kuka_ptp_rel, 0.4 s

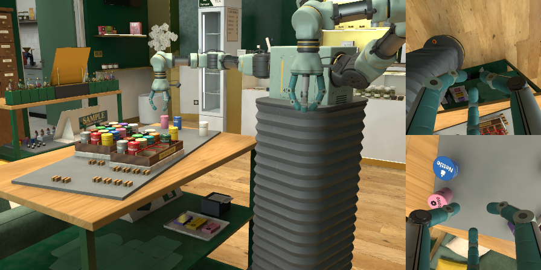R joints 87 102 -86 68 -125 110 93, 208 -762 140, 0 1 -100, 95 30 0, 51, tips 0 -34 147, 29 17 147, -29 17 147. L joints 139 49 -125 118 149 -98 -61, 398 254 291, 0 0 -100, 85 53 0, 26, tips 0 21 147, 18 -10 147, -18 -11 147. Torso joints 397. Base. Camera 1311 911 470, -62 -75 -23, -77 64 0

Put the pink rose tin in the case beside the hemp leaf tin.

R: PTP_REL {A1 0.05, A2 -2.19, A3 -7.45, A4 -15.67, A5 8.38, A6 -7.33, A7 -5.28}
R: GRIP(51.3)
L: PTP_REL {A1 -0.05, A2 0.03, A3 -0.01, A4 -0.07, A5 -0.01, A6 -0.03, A7 -0.07}
L: GRIP(25.7)
